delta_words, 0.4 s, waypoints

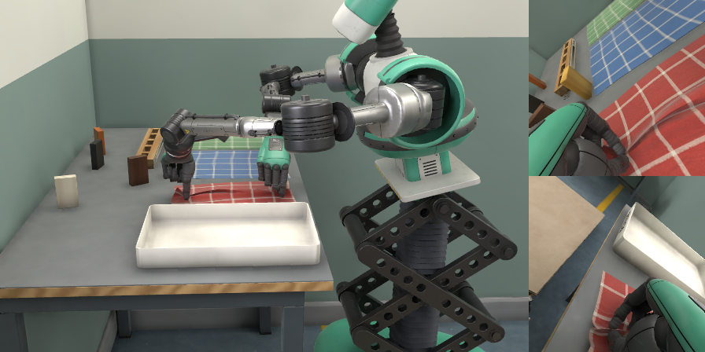R 41 540 1425, 0 100 2, -5 2 -100, 0, tips 13 39 120, 18 53 121, 6 44 69, -9 40 61, -21 40 55. L -188 537 1412, -1 100 0, 16 0 -99, 0, tips 16 -37 122, 17 -51 122, 7 -45 63, -10 -42 56, -22 -42 51. Base. Camera 1352, 0 33 94, 100 0 0

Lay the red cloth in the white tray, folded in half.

R left 2 up 14 away 1 tipaway 0t504515495i501484494m500500495r499501496l500501497 L up 9 tipright 1t502479492i503517492m500500500r500499500l500500500 B500500500
